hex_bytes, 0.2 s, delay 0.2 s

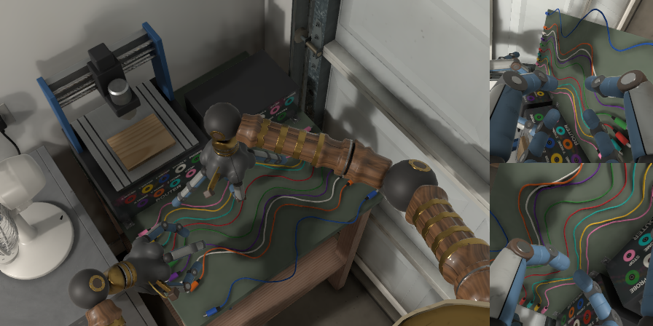R -76 1335 710, 1 100 -1, -40 1 92, 14, tips 0 -17 163, 146 0 157, 0 17 163, -146 0 157. L -174 1331 529, 65 56 52, 36 38 -86, 61, tips 0 41 179, 40 0 179, 0 -40 179, -40 0 179. Base. Camera 2301, -3 87 50, 100 3 0

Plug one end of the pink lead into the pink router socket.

91287493B7F97EF916ED38008008008008008008008008008008008007F97FC801800800800AEF800800800800800800800800800800800800800800800
